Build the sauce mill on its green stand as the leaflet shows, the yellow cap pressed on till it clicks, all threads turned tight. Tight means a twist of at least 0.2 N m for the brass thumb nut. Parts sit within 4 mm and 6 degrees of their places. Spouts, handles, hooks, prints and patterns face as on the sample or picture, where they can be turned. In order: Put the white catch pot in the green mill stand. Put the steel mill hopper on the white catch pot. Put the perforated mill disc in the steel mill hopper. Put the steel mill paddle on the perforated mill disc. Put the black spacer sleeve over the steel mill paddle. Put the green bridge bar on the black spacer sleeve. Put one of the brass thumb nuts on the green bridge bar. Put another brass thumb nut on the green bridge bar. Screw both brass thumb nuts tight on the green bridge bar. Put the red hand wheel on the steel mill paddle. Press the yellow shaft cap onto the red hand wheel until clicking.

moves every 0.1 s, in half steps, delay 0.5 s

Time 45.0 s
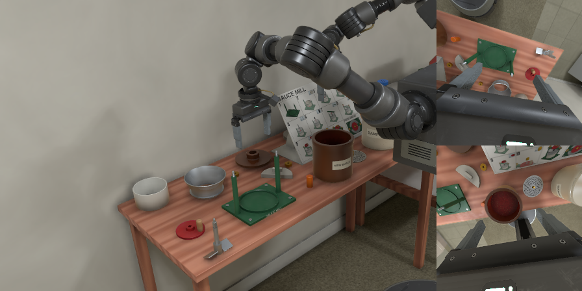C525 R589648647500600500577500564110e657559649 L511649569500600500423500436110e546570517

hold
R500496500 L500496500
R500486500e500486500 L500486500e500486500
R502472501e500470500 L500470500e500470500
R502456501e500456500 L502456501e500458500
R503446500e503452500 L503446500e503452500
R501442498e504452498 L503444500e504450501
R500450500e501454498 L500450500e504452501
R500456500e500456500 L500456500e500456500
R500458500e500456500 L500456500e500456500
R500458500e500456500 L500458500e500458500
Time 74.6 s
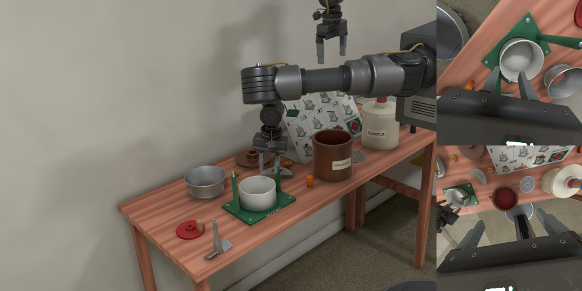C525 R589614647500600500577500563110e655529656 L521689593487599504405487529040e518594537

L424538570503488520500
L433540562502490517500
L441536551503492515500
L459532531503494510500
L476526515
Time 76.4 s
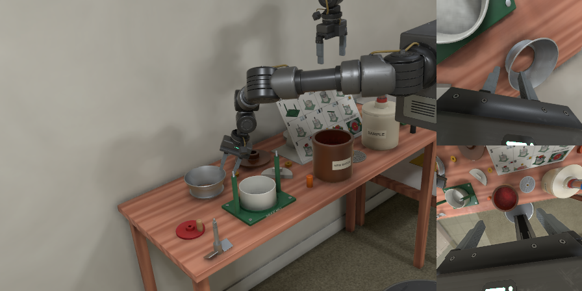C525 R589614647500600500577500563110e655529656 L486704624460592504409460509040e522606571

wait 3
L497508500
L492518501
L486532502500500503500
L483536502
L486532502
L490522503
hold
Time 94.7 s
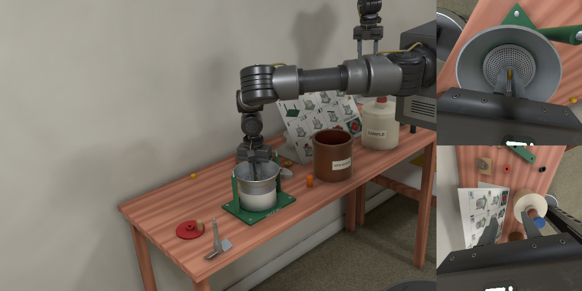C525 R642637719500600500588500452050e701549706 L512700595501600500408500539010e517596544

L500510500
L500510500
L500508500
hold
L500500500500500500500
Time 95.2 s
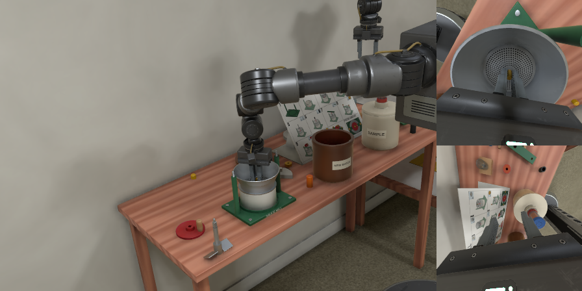C525 R642637719500600500588500452050e701549706 L512702595501600500408501539010e517599544

hold
hold
hold
hold
hold
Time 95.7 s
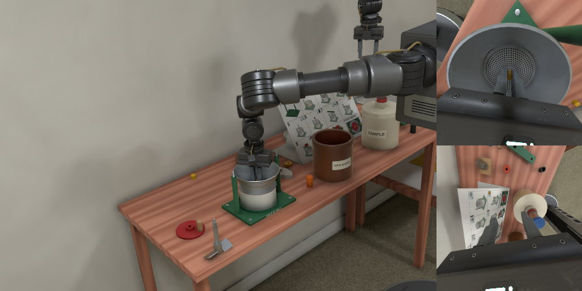C525 R642637719500600500588501452050e701549706 L512704595500600500408500539010e517600544

L501500498500500500520
hold
hold
hold
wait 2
L502496501498502499500
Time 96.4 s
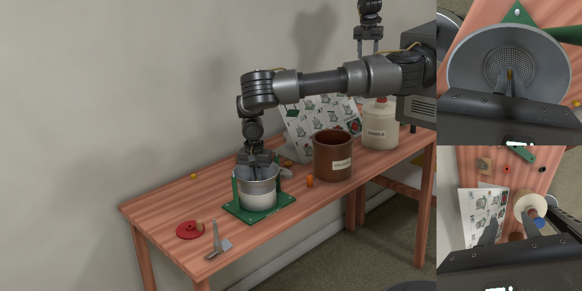C525 R642637719500600500588500452050e701549706 L512704595500600500408500539010e517600544

L500486500498504499500
L500472500500506500500
L500448500502510501500
L500426500500514500520
L500404500500518500500
L498396496500522500500
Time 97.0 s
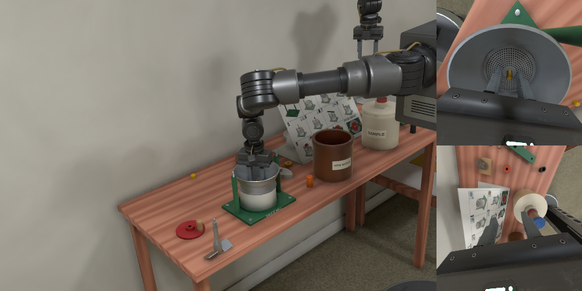C525 R642637719500600500588500452050e701549706 L512704595500600500408500539030e517600544

L491398483500528500500e507442468
L478414466498534499500
L468446446498536499500
L459478431498538499500
L455506420500538500500
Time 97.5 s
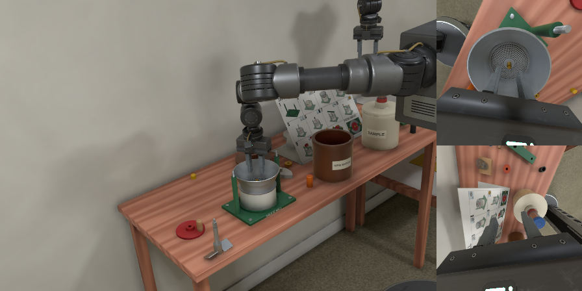C525 R642637719500600500588500452050e701549706 L512689595500600500412500548040e518592541

L450520417500540500500
L450526414500540500500
L448528413500540500500
L449528411500538500500
L450526414499538502500e513512457
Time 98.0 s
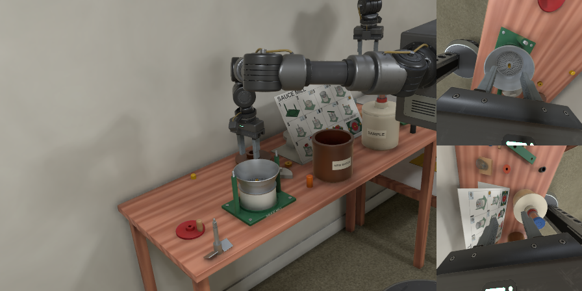C525 R642637720500600500588500452050e701549706 L508671587500600500428500569050e520584529

L449528411499540502500e512508464
L450526414499540502500
L450528414500540500500
L450528417500538500500
L455530423500534500500e502524487
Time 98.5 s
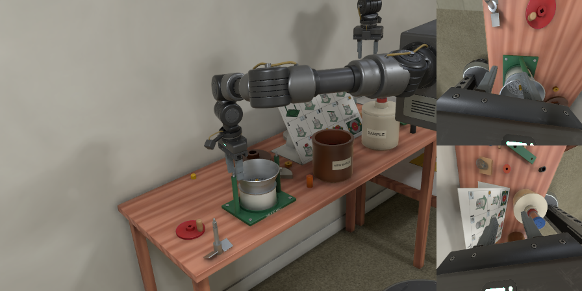C525 R642637719500600500588500452050e701549706 L495676565501600500455500589050e522589514

L465528441500528503500e503526492
L481528465500516503500e502520494
L492522487
L498512499500502500500
hold
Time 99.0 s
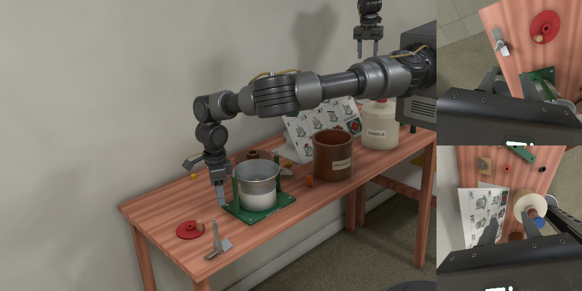C525 R642637719500600500588501452050e701550706 L481684541501600500491500600050e525592507

hold
hold
hold
hold
hold
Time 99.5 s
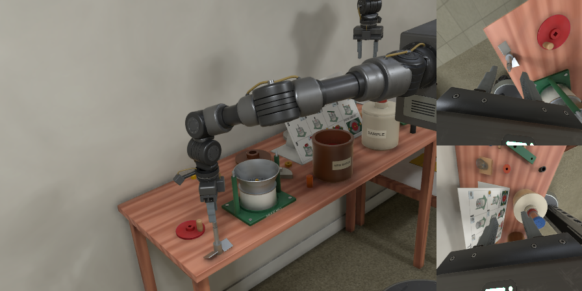C525 R642637719500600500588500452050e701549706 L476690533501600500504500600050e525596506

L500508500
L501520498
L502542497499500502500
L504558498
L503560500
L500554500502502501500
L500538500
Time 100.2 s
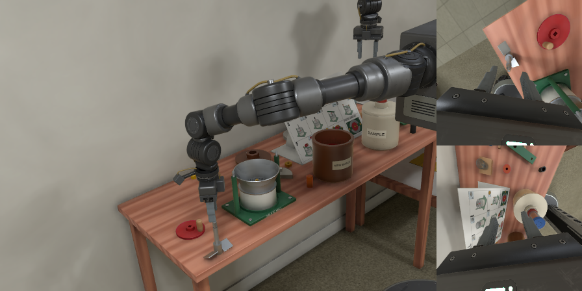C525 R642637719500600500588500452050e701549706 L476691533501600500504500600050e525596507

L501524498
L500510500
hold
hold
L500498500500500500460
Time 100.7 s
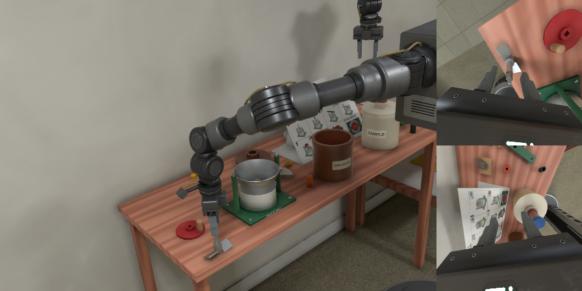C525 R642637719500600500588500452050e701549706 L476704533500600500505500600050e523601510

L500498500500500500460
L500500500500500500460
L502500501500500500460
L502500501500500500472
hold
hold
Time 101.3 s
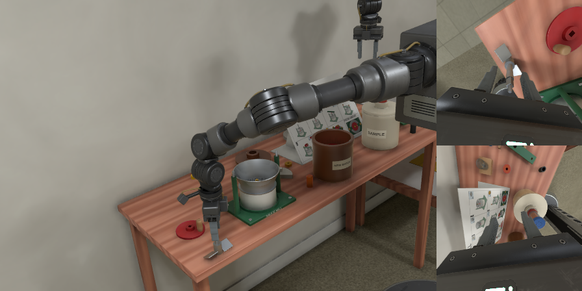C525 R642637719500600500588500452050e701549706 L476707532500600500505500600050e523602511

hold
L500488500
L500474500
L500448500
L503426502
L511408516500502500500
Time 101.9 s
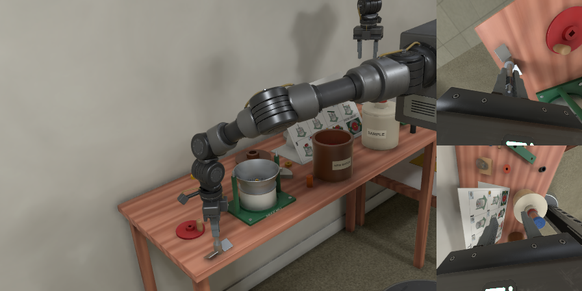C525 R642637719500600500588500452050e701549706 L476707533500600500505500600013e523602511

L519402532
L530406553498502499500
L539420567498502499500
L547432581
L549442588501502498500
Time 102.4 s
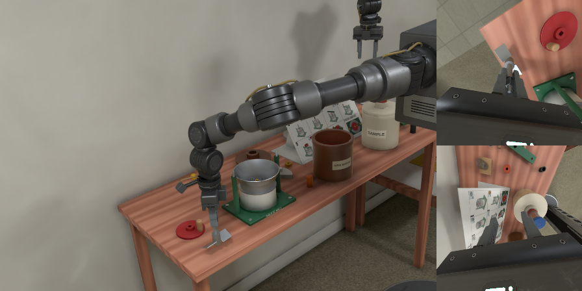C525 R642637719500600500588500452050e701549706 L476695533499600500505500600013e524599507

L552446590501504498500e489466534
L552446590e488452546
L552446590498502499500e488446552
L552446590498502499500e490444556
L554446591e493440562
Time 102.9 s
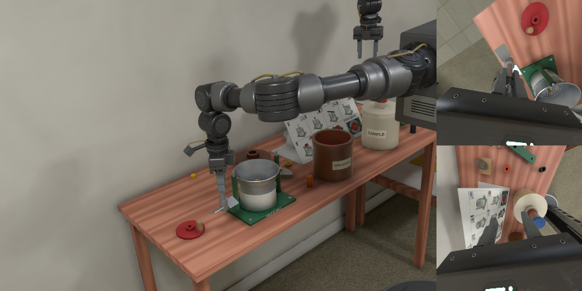C525 R642637719500600500588500452050e701549706 L485675548499600499507501600013e525593505

L552446590500502500500e496442565
L554452591500502500500
L552468590501504498500
L543512578
L532560560
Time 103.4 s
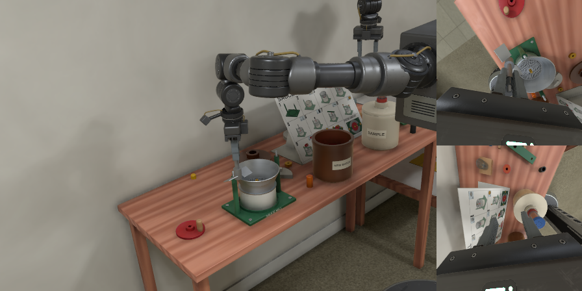C525 R642637719500600500588500452050e701549706 L497663569500600499509501600013e523582516

L519592532500502500500
L507600510
L501586498
L498564496
L500538497
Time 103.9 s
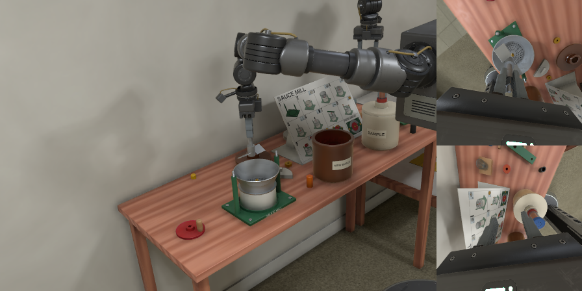C525 R642637719500600500588501452050e701549706 L510654591500600499512501599013e521572534

L501522498
hold
L500502500
hold
hold
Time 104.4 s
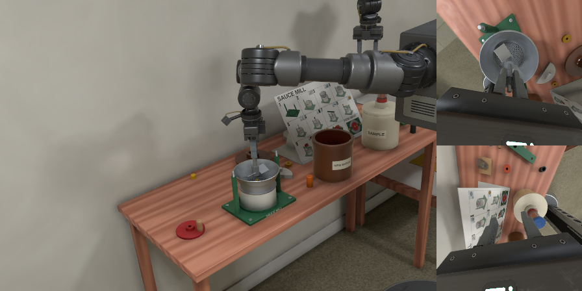C525 R642637719500600500588500452050e701549706 L512677595500600499513501599013e519583540

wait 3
L501500498500502500500
L502504497500506500500
L504508498
L503510500
L500512500
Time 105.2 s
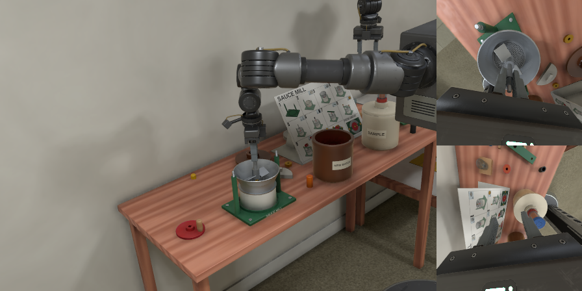C525 R642637719500600500588500452050e701549706 L512679595500600499513501599013e518584541

L500512500
L500510500
L500510500
L500510500
L501510498
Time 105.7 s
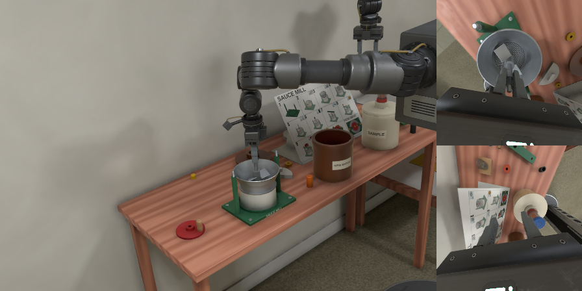C525 R642637719500600500588500452050e701549706 L512681595500600499515501599013e518585541

L501510498
L501510498
L500508500
L500506500
L502506501
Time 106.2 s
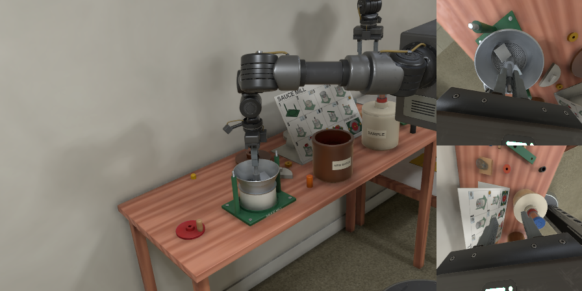C525 R642637719500600500588500452050e701549706 L512684595500600499515501599013e518587541

L502508501
L500506500
L500498500
hold
hold
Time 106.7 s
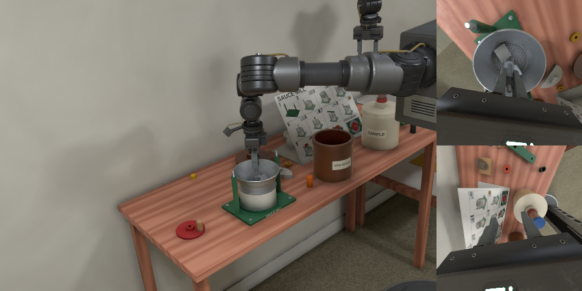C525 R642637719500600500588500452050e701549706 L512686595500600499515501599013e518588542

hold
hold
hold
L501500498500500500520
hold
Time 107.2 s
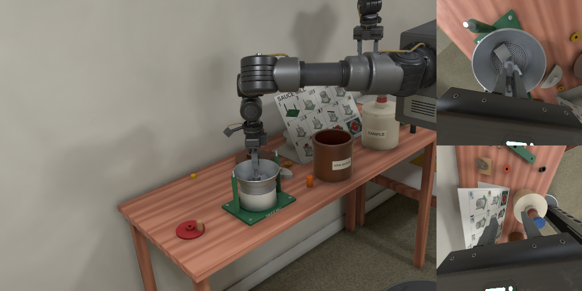C525 R642637719500600500588500452050e701549706 L512687595500600499515501599013e518589542

hold
hold
L500498500
R506506499500504500500 L500488500
R511514498500508500500 L500474500
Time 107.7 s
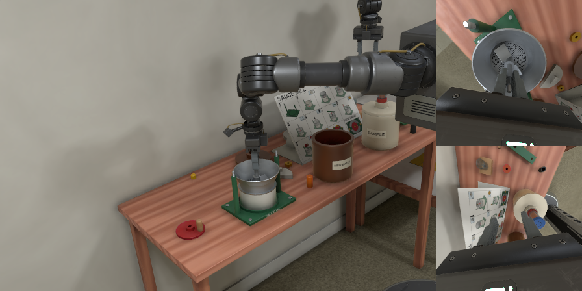C525 R642637719500600500588500452050e701549706 L512687595500600499515501599017e518589542

R520526497500516500500 L500450500
R528538496500522500500 L502426501
R539550495500530500500 L503404502500498500500
R546560492500534500500 L505392506e510444493
R549564492500538500500 L519394522500496500500e516426512
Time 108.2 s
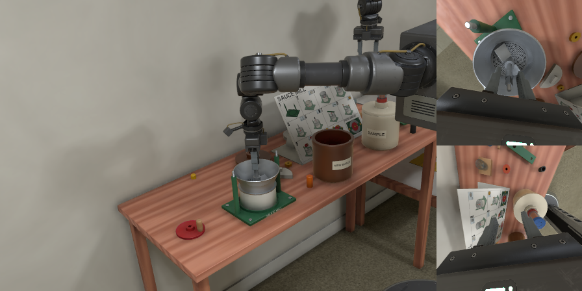C525 R642638719500600500587500451050e701550707 L512686595500600499515501599033e518588542

R548564494500538500500e543558525 L534408541e517428533
R548564494500538500500 L554440564498496499500e515446557
R546566495499536502500 L567472581498494499500e515460579
R546564495500536500500 L573498588e517468593
R548566494500538500500 L575510587500496500500e519482597
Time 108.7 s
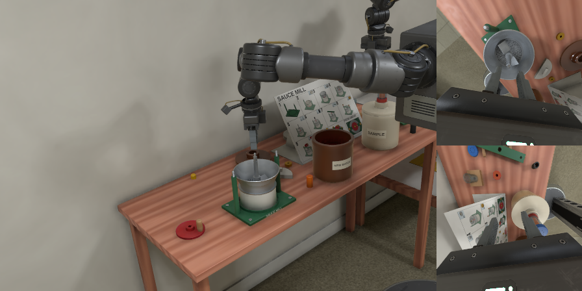C525 R650648718500600500575500434050e707556711 L513666595500600500514500599033e519579538

R547564491500538500500 L575514587500496500500e520496596
R547564491500538500500e543558510 L574516584501496498500e523502595
R546562492500536500500e541566509 L566512578501496498500
R548564494500538500500 L556510568
R548564494500538500500 L540508546500498500500
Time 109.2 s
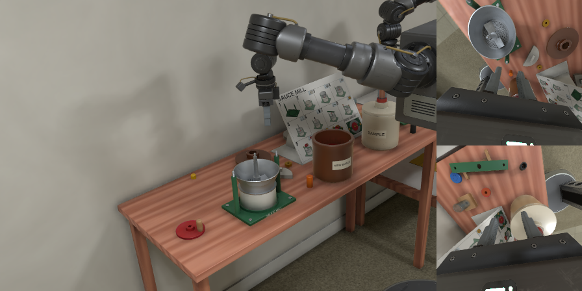C525 R663667716500600500546500411050e717569716 L528654614500600499510501599033e524565554

R546564492500538500500e546558500 L525504527500498500500
R544562491500536500500e545560497 L510502510
R547564491500538500500e545552494 L503500502
R549564492500538500500e539540492 L500500500
R546564492500536500500e536536492
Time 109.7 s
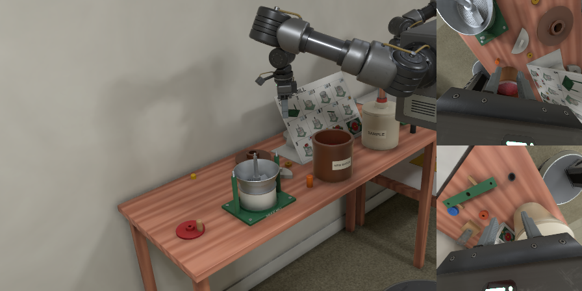C525 R675683715500600500514500401050e727583718 L545657633500600499507501600033e530565576

R542562494500532500500e532536491
R534556495500528500500e520532493
R520544497502518501500e514524495
R507530498e501516498
R501516498
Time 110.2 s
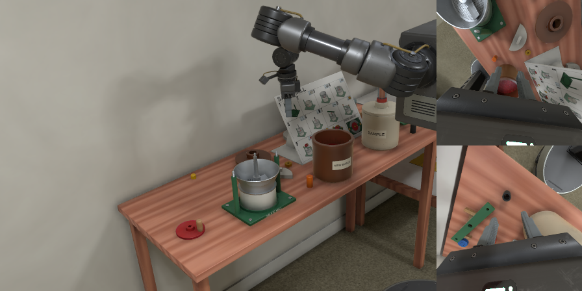C525 R687700713500600500481500402050e737597717 L547657635500600499506501600033e531565581

hold
hold
R500498500
hold
hold
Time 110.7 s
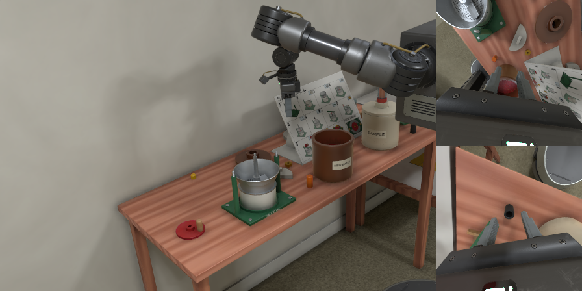C525 R693711712500600500465500406050e742604716 L547657635500600499506501600033e531565581

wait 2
R500508500
R500520500498500499500
R500534500
R502542501e497536498
R500538500
R501526498
hold
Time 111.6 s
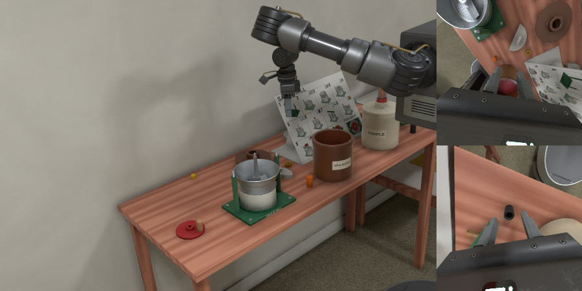C525 R693712712500600500465500406050e741604716 L547657635500600499506501600033e531565581

R500502500
hold
R500500500500500500460
R500500500500500500460
R500500500500500500460
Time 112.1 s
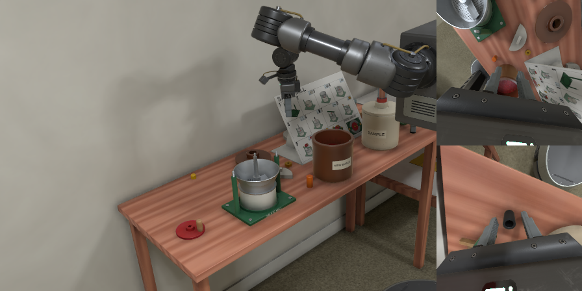C525 R693721712500600500465500406050e740611716 L547657635500600499506501600033e532566581

R500500500500500500466
hold
hold
hold
hold
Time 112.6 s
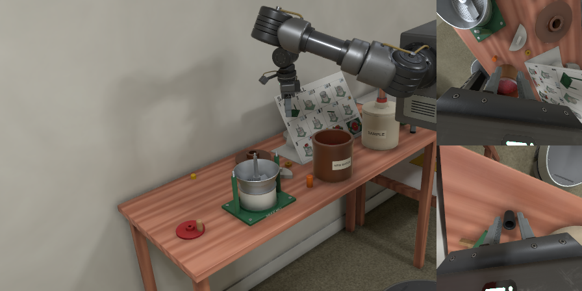C525 R693721712500600500465500406034e739611716 L547657635500600499506501600033e532566581

R498490499
R497476498
R490452497
R481432495500502500500
R471412495
R464402495500502500500
R459396494
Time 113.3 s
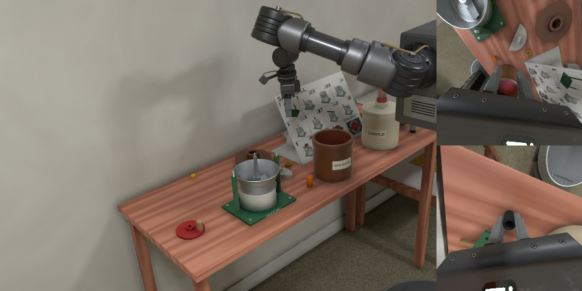C525 R693720712500600500465500406022e740611716 L547657635500600499506501600033e532566581

R458394493500502500500e474440508 Le500498500
R456396495e465434506
R450398497498502499500e458428506
R438410506498504499500e439428504
R424424515e429434504
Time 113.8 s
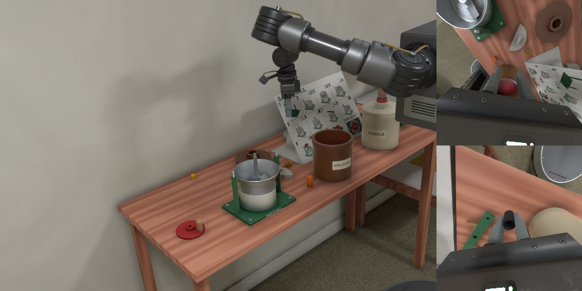C525 R687700711499600500464500407022e740602716 L547657635500600499506501600033e532566581

R409446527e409442501
R399468534500502500500e400456499
R393484532
R391492520502502501500
R393496499502502501500
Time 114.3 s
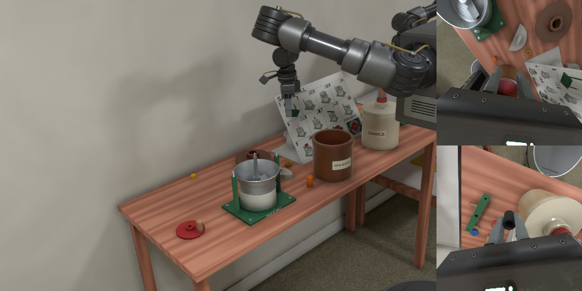C525 R673675711500600500462500408022e731585718 L547657635500600499506501600033e532565581

R394494477502504501500
R400496454
R408496440
R420496437500502500500e421496475
R437496444e434494475
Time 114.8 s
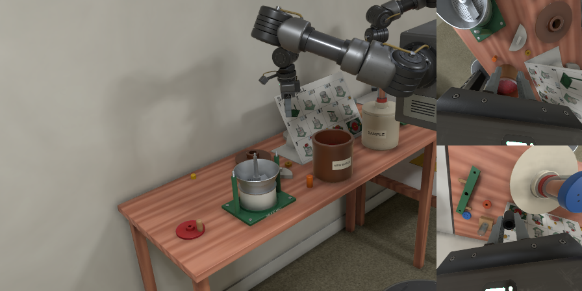C525 R647668717500600500460500408022e706576718 L547657635500600499506501600033e532565581

R456496462
R474498475
R488500489
hold
hold
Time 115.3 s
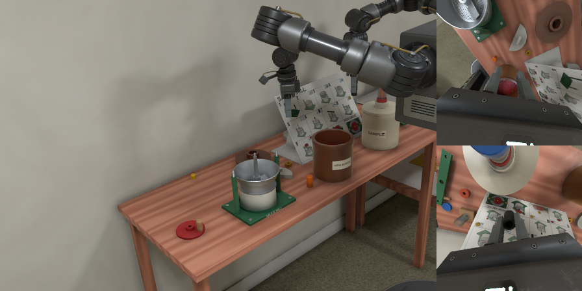C525 R624667705500600500458500409022e682576713 L547657635500600499506501600033e532565581

hold
hold
B500500503
B500500510
B500500521
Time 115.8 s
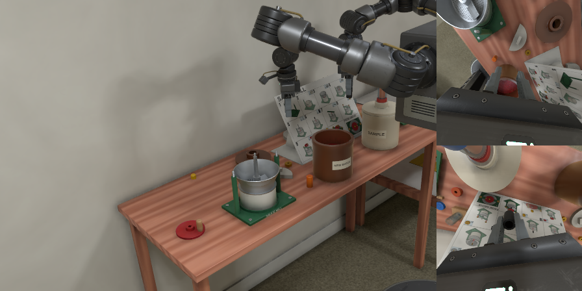C525 R619667700500600500458500409022e675576710 L547657635500600499506501600033e532565581

R497498498 B500500533
L496500495 B500500544
B500500553
B500500561
L500500497 B500500568
R500500500 B500500574
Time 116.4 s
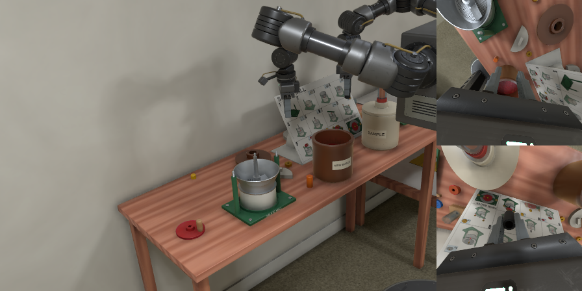C525 R617667700500600500460500408022e671576710 L546657633500600499505501600033e531565577

R500500497 L501500498502498501500 B500500578
L501500498 B500500582
B500500582
B500500582
B500500580
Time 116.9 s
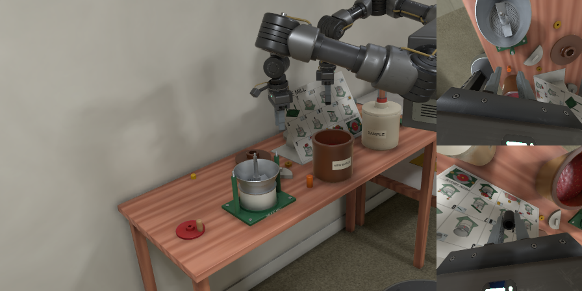C525 R591667685500600500480500402022e643576706 L535657605500600499484501599033e533565548

B500500576
B500500571
B500500565
B500500557
B500500547
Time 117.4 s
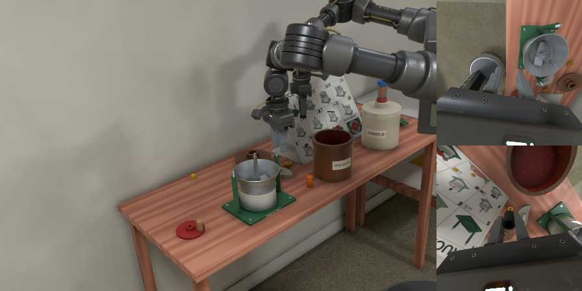C525 R561667655500600500509500400022e605576692 L531658563500600500455500589033e545565508

B500500538
R501500506 L499498504 B499500527
B499500515
L501500506500502500500
hold
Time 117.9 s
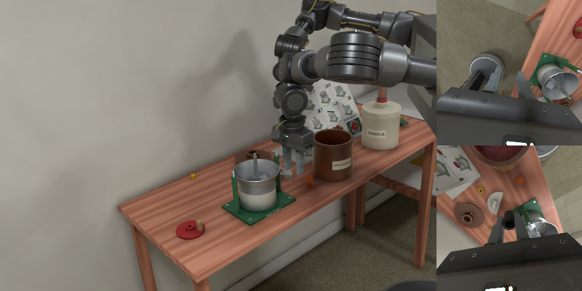C525 R544667625500600500533500406022e577576671 L538658528500600500434500575033e565565478

R500500503
hold
hold
hold
R492496494
